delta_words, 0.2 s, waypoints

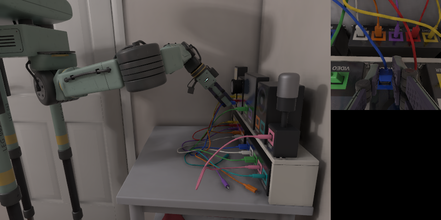R 228 188 796, 66 75 -7, 10 0 100, 19. Base. Camera 350, -1 26 97, 100 4 0

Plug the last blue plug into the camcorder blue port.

R right 1 close 19 B500500500
